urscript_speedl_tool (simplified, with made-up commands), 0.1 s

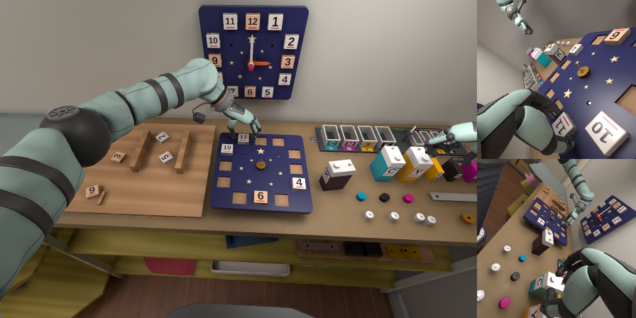R 430 387 295, 0 100 0, -89 0 45, 13, tips 14 22 91, 15 57 91, 5 37 62. L 9 478 447, 2 100 -1, -100 2 9, 37, tips 13 -15 105, 18 -64 105, 3 -64 105. Base. Head 3 44. Camera 540, -1 79 61, 100 1 0

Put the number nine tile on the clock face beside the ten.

right: speedl(in_tool([0.000, 0.000, 0.000, 0.00, 0.00, 0.00]), a=5)
right: rq_move(215)
right: set_thumb([0.000, 0.000, 0.000])
right: set_index([0.000, 0.000, 0.000])
right: set_middle([0.000, 0.000, 0.000])
left: speedl(in_tool([0.017, 0.043, -0.109, -0.01, 0.01, -0.09]), a=5)
left: rq_move(138)
left: set_thumb([0.000, 0.000, 0.000])
left: set_index([0.000, 0.000, 0.000])
left: set_middle([0.000, 0.000, 0.000])
set_base([0.000, 0.000, 0.00])
set_head([0.00, 0.00])
